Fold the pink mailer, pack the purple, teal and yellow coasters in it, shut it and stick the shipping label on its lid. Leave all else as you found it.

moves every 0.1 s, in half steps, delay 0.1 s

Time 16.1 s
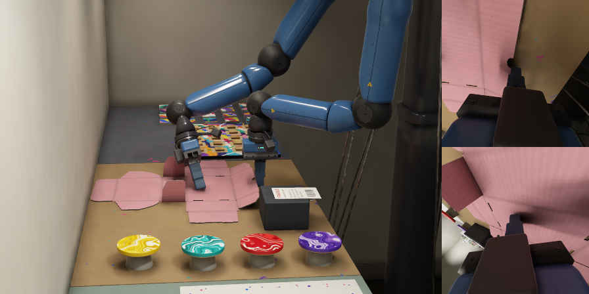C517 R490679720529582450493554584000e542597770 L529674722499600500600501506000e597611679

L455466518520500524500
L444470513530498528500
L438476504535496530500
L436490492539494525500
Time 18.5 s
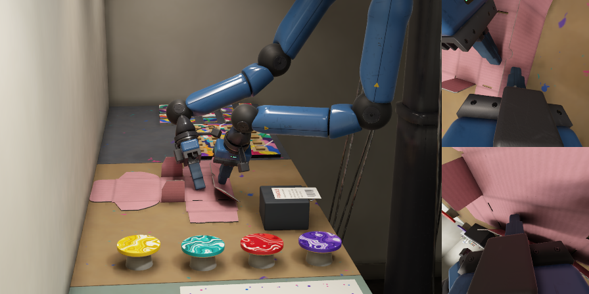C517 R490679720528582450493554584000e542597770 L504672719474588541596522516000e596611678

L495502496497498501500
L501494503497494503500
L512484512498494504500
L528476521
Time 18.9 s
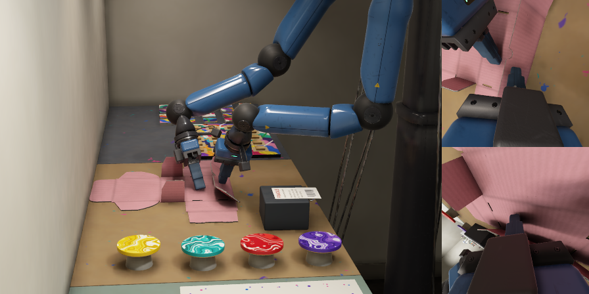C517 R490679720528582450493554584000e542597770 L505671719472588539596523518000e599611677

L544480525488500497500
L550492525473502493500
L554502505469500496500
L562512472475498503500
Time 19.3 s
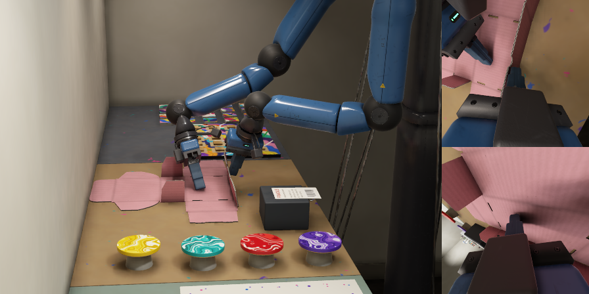C517 R490679720528582450493554584000e542597770 L514667724473592527596523515000e604611675

L550520439480498507500
L521524415482500507500
L500526407482500506500
L493526408487498505500
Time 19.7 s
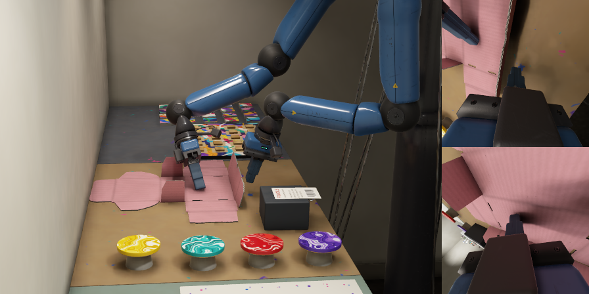C517 R490679720528582450493554584000e542597770 L523672707468594511595530512000e615610671

L482526425492498508500
L467526449496498509500
L455514468500500506500
L449498481503502497500
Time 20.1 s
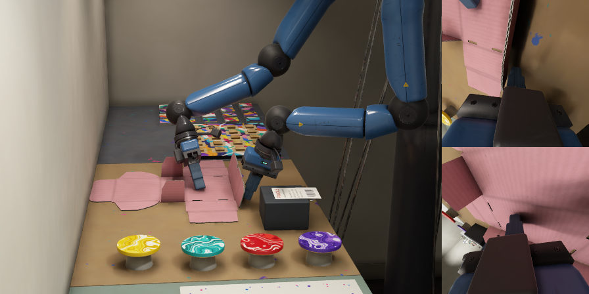C517 R490679720528582450493554584000e542597770 L517677695463593508593536512000e615610673

L448492493510502482500
L445490507517504470500
L447490523518506462500
L453492539512508457500
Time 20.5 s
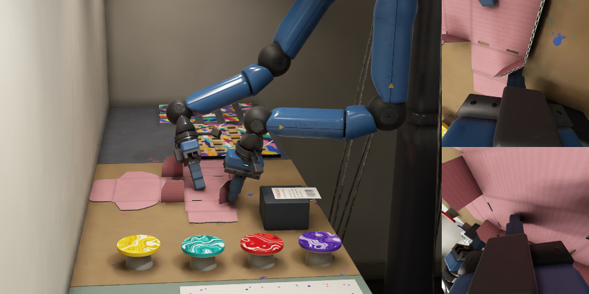C517 R490679720528582450493554584000e542597770 L506675696483597518598515511000e595611677

L468496550506506466500
L486500555
L503504554500502496500
L516508550
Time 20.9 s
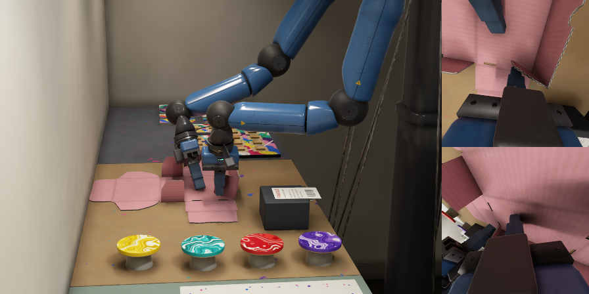C517 R490679720528582450493554584000e542597770 L503675707499598521600500508000e582609680

L523510542
L527510533
L520506519
L508504508
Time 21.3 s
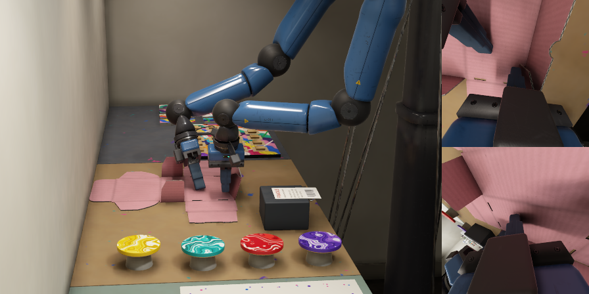C517 R490679720528582450493554584000e542597770 L508677714499598520600500508000e585610681

hold
hold
L487498486
L468492469
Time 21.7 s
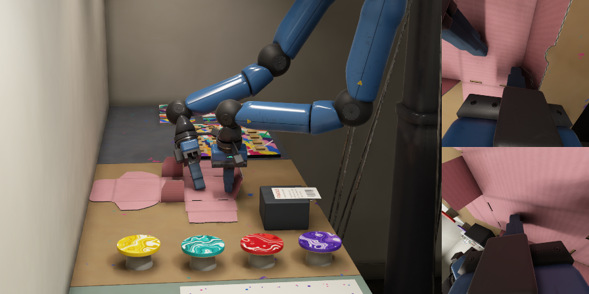C517 R490679720528582450493554584000e542597770 L508677714499598521600500508000e585610681

L464488452
L475490440
L496496438498496510500
L514500441498494525500
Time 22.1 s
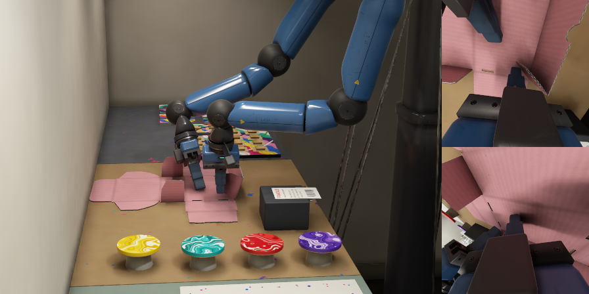C517 R490679720529582450493554584000e542597770 L502675703497598521600501508000e584610679

L521494455498496525500
L512482472
L499482487
hold
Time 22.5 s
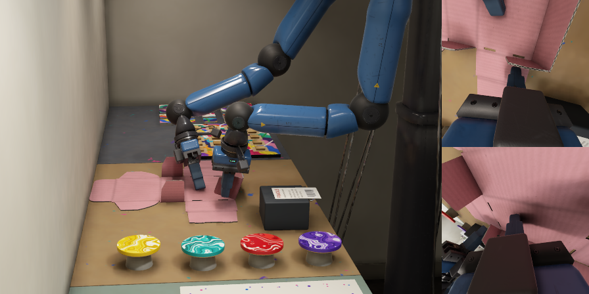C517 R490679720528582450493554584000e542597770 L506672694484597520598514511000e594611677

hold
hold
hold
hold
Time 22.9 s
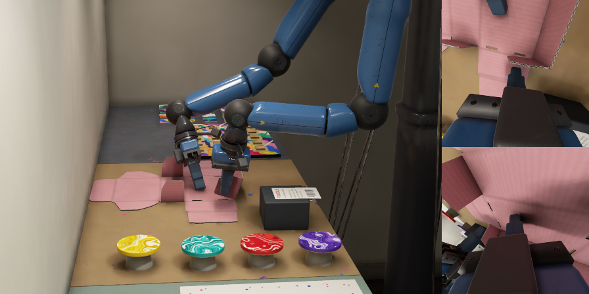C517 R490679720528582450493554584000e542597770 L506672694484597520598514511000e594611677

R513504501 L499444497497498503500
R512486503 L502396501494498508521
R508456512504502502500 L516418529493498510500
R506430522503504508500 L534464558492500508500
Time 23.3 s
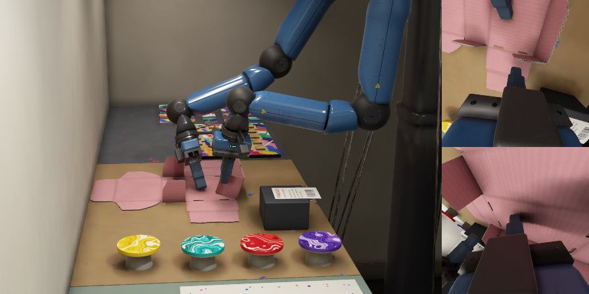C517 R491677721529582451494553585000e547600771 L506658695480597517598518511000e598611677

R510424537506504511500 L547492574492500508526
R519434562507506514500 L553514590493498512500
R526450587508508516500 L543540590493498512500
R533470601508510516500 L511572557492500510500
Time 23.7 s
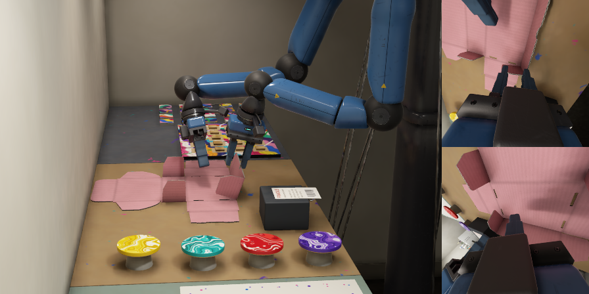C517 R494662732519587454492548587000e563607778 L516659712473596510596526511032e605611675

R542486607507510518500 L484592522494500508468
R555492597509508519500 L475582503497500507500
R571492578509508519500 L479556498
R592500545510510517500 L490526498
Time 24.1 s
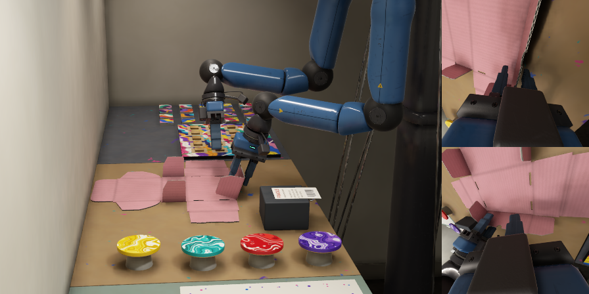C517 R504658753503591458492542590000e586611783 L513676718467594506594532510027e602611676

R593518517510508517500
R561554504508506516500
R525578502506506511500
R506574502502504505500
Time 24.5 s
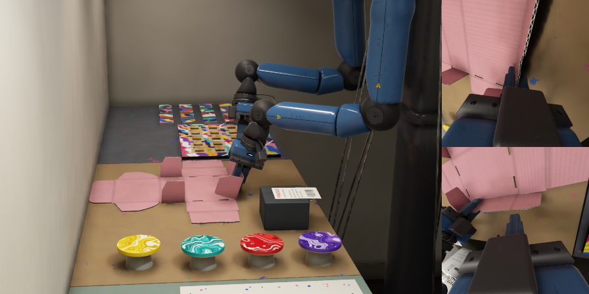C517 R520666757489593464493535593000e606610785 L513677717467594506594532510007e602611676

R493556506501502503500 L496502500
R476534520500502506500
R463516532501504509500
R455502529500502504500 L503500499500500500500
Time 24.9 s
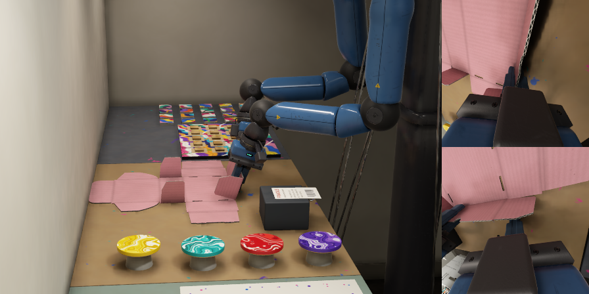C517 R515677761483592465493534594000e604610784 L512678717467594506594532510007e602611676

R447492517501498498500
R442488499502496490500 L500500500
R443488480501494483500
R451492457501492477500
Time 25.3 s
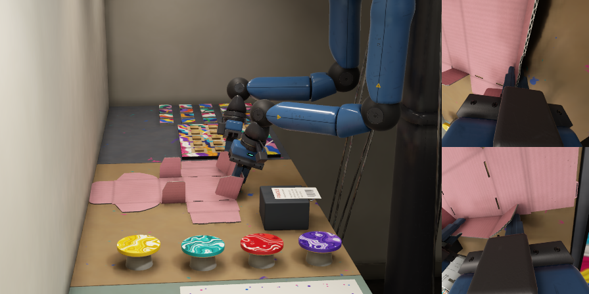C517 R505675762488593465493534594000e588611784 L513678717467594506594532511007e602611676

R464496446502492475500
R486498446
R506502450
R520506452500500500500
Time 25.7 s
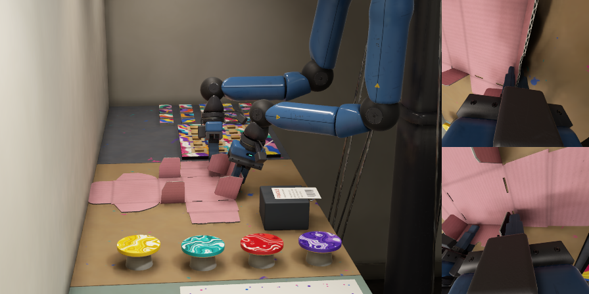C517 R499675751503594466493534594000e577610782 L512678717467594506594532510007e602611676

R528508455
R532510466
R526508479
R515504489
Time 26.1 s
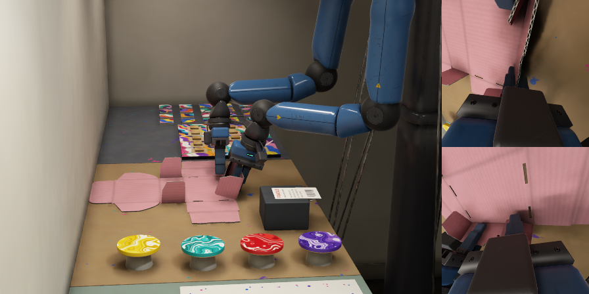C517 R505677742502594466493534594000e581611781 L513678717467594506594532510007e602611676

hold
hold
R495500507
R478494521
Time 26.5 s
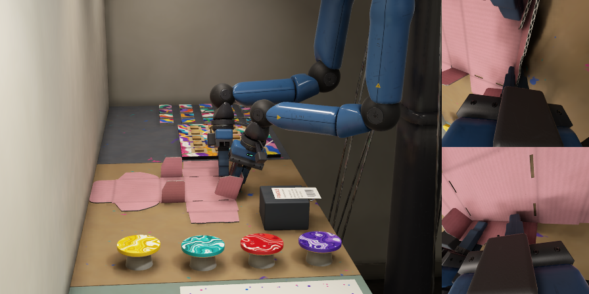C517 R505677742502594466493534594000e581611782 L513678717467594506594532509007e602611676

R463488536
R468488550
R480492557499500502500
R500496561500504511500
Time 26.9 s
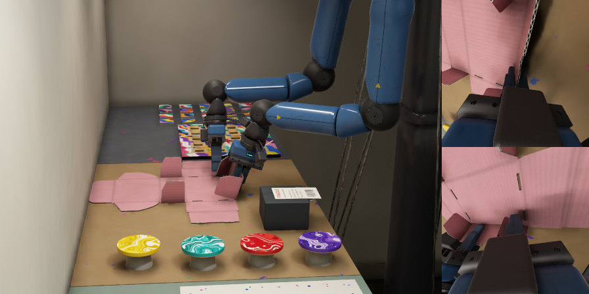C517 R499675752502594465493535594000e577610782 L513678717467594506594532510007e602611676

R506484557503506514510
R487442540509502504509
R455414518518498493525
R419434492524498489500
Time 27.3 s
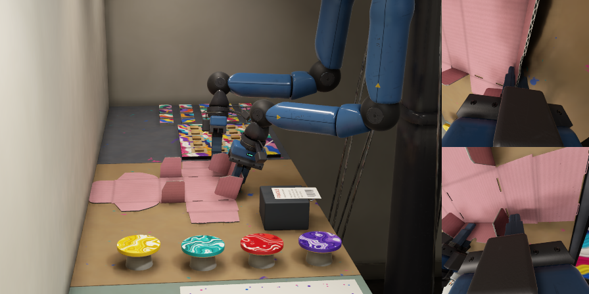C517 R497666761497595470494530595010e576610783 L513678717467594506594532510007e602611676

R395466471525498487523
R388484462523496486500
R394494462523496488500
R416506469519498491500
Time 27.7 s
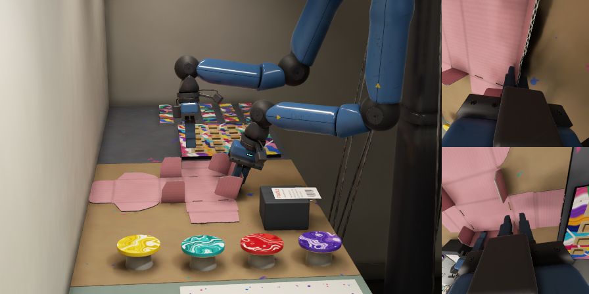C517 R475660755508599487494513599032e546600775 L512678717467594506594532510007e602611676

R436514477516500494500
R451522482513500495500
R472538490510498496500
R491544496505498498467
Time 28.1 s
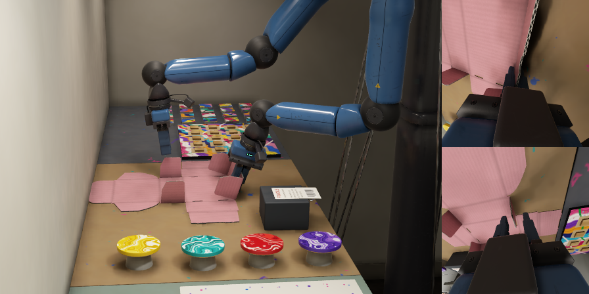C517 R461665750514599500493501600033e528586768 L513678717467594506594532510007e602611676

R501528498
hold
hold
hold
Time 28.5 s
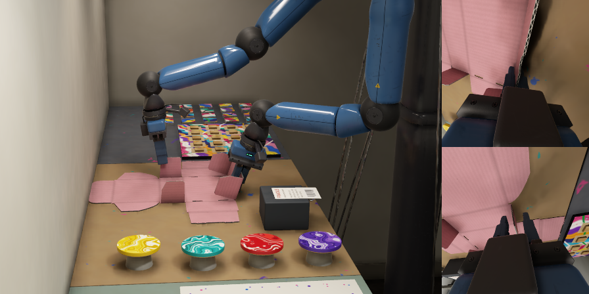C517 R461669749514599501493500600022e526584768 L513678717467594506594532510007e602611676

R500500500
hold
hold
hold
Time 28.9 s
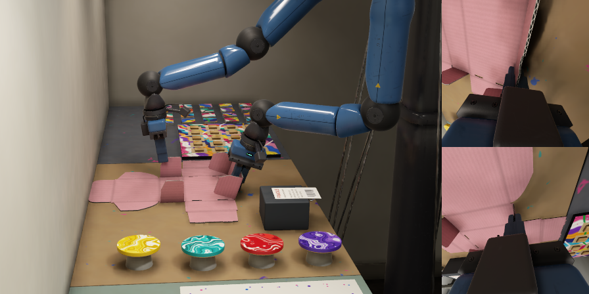C517 R461668749514599500492501600002e526584768 L512678717467594506594533509007e602611676

hold
hold
R503498503503500503504
R507494503501500507500
R518488503501500513500
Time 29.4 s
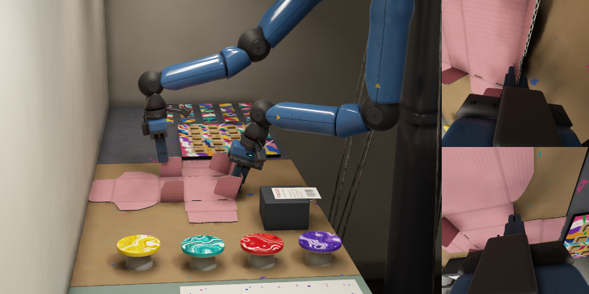C517 R462667749510599500492501600002e530588768 L512678717467594507594532509007e602611676

R529484504499498517500
R542484504499498519500
R549486503500500520500
R553496503500500522504
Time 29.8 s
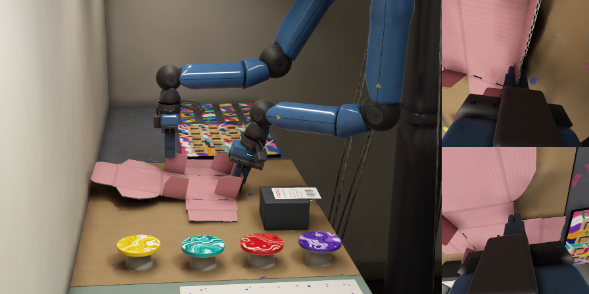C517 R470663750492600500492499600002e549601772 L513678717468595507595531508007e602611676

R555504504498498521500
R555512504498498521500
R551516502498498521504
R549524503499498519500
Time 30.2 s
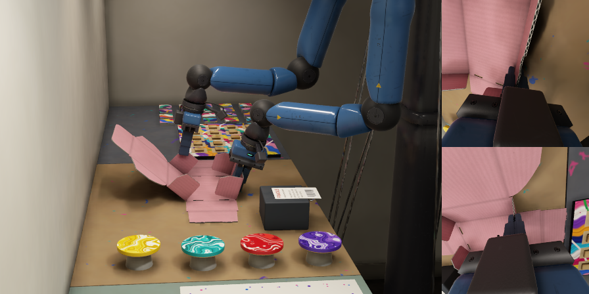C517 R479664751472596498492500600003e569609777 L514678717468595507595531508007e602611676

R544532503498498514500
R536538502499498513500
R527538503500498511500
R518536503501500507500
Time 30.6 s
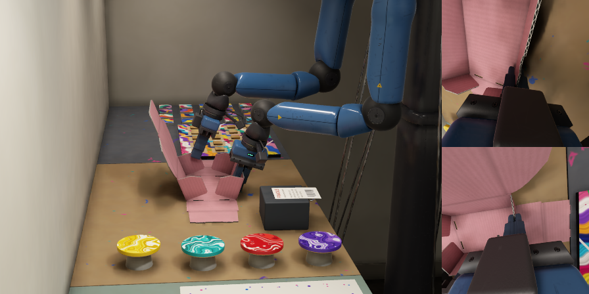C517 R486667751461592496492501600003e583611781 L514678717468594507594532508007e602611676

R512534503501500503500
R506526502
hold
hold
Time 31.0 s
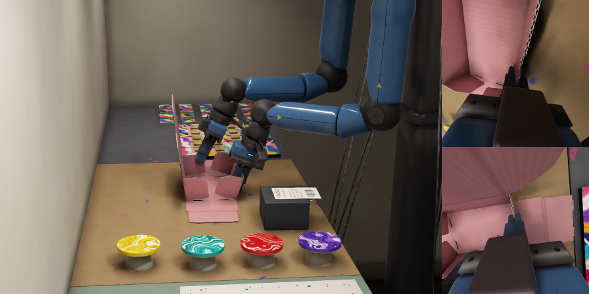C517 R487669751458591496491500600002e586611783 L513678717467594506594532508007e602611676

hold
R499514502
L496500498500496500538
R501518503499502502500
R503520503500502506500
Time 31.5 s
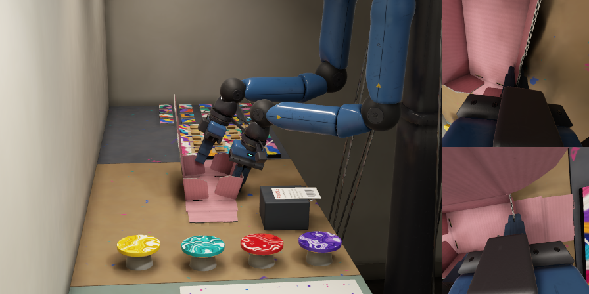C517 R487669751458591496491500600002e587611783 L513678717467594506594532508007e601611676

R503518503500500504500 L498500499
R499516502 L500498500
L504482500
L511462500
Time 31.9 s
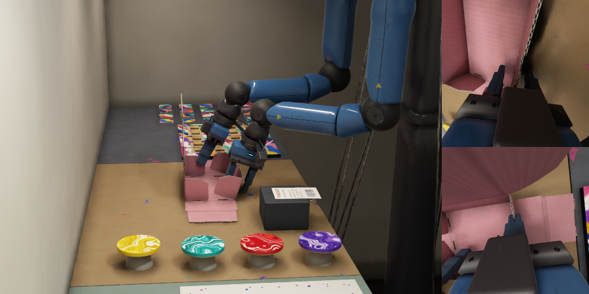C517 R488670751454589496491500600002e589611784 L514676717467594506594532510045e602611676

L519442497504494502500
L519430495507484503503
L503428488520460509500
L481436479532436511505
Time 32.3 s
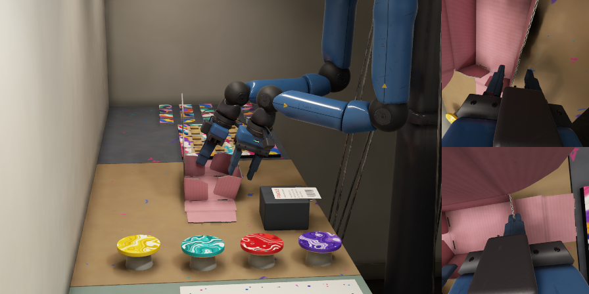C517 R488671752454589496491500600002e589611784 L517661716462592508590534527045e608611672

L452462469539420514500
L427484463542412518500
L418494459544410519500
L419500459544412519500
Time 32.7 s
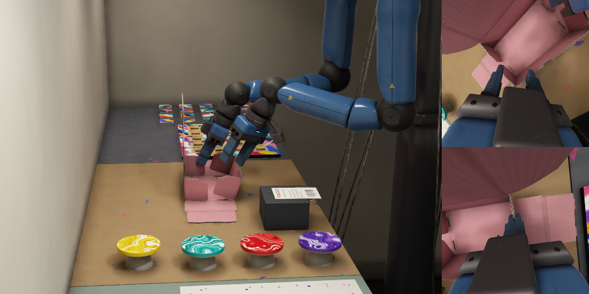C517 R488671751454589496491500600002e589611784 L503655707446584507549525584050e608611673

L434524466541416517500
L453550473537426516500
L476564485526450511500
L493570495513474505500
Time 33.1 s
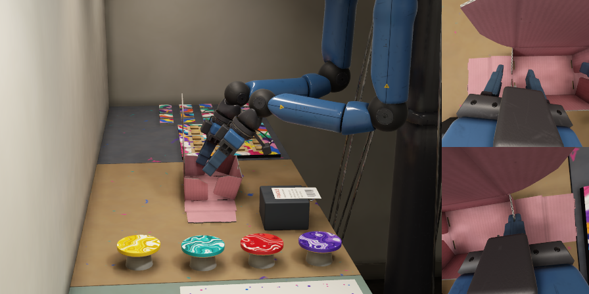C517 R488671752454589496491500600002e589611784 L493662702437577498500503600050e604611675

L499560502
L499544502500498500500
L498530499
L498520499
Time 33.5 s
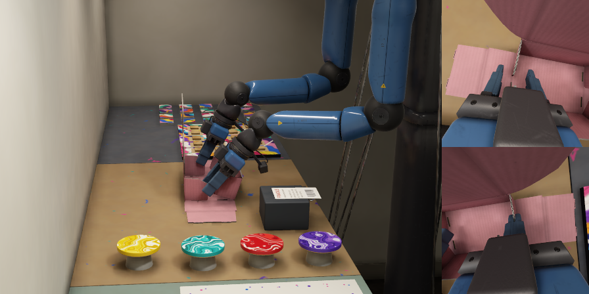C517 R488671752454589496491500600002e589611784 L493674701436577495493500600050e603611676

L489514500
L481514499500500500480
L477516499
L479518498
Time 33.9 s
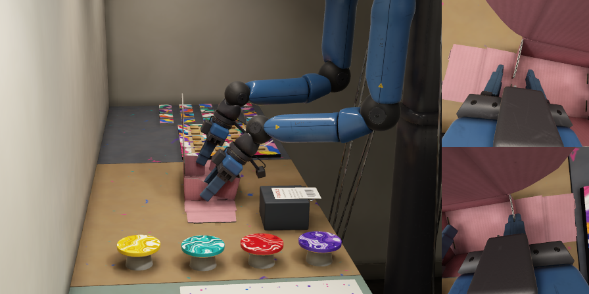C517 R488671751454588496491500600002e589611784 L490676701436577496493500600050e599611677

L487516499
L496512498
hold
hold
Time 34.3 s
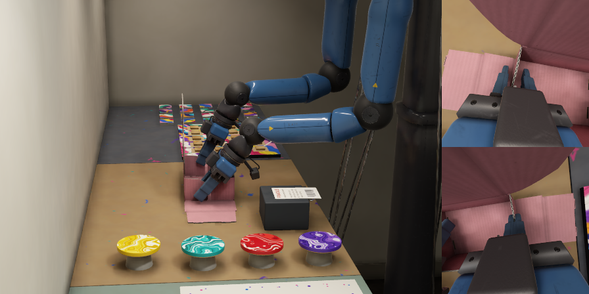C517 R488671752454589496491500600002e589611784 L488677701437577496493499600030e597611678

hold
hold
L503508499499500502470
hold
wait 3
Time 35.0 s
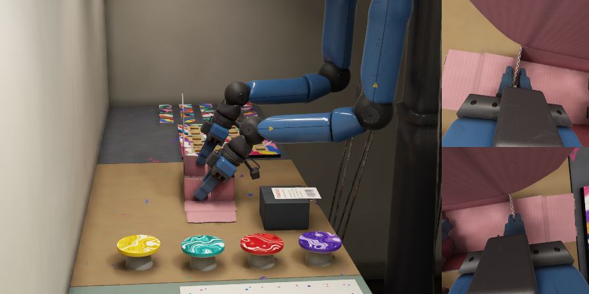C517 R488671752454589496491500600002e589611784 L488677701437577496493499600008e597611678

hold
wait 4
R497502501500500500500
hold
hold
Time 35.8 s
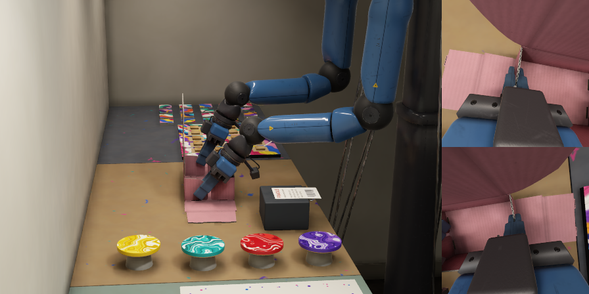C517 R488671752454589496491500600002e589611784 L488677701436577496493499600007e598611678

hold
R500500500
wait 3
R498500499500500500515
hold
hold
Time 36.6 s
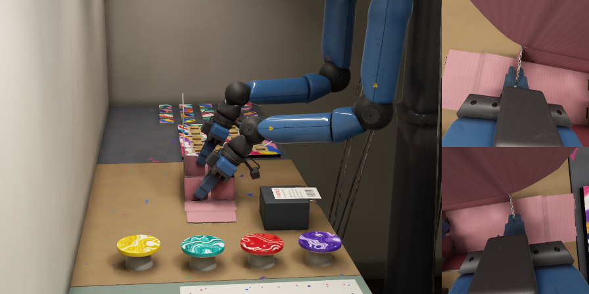C517 R488671752454589496491500600002e589611784 L488677701436577496493499600007e598611678

hold
hold
hold
R499502502
R499506502501500498500
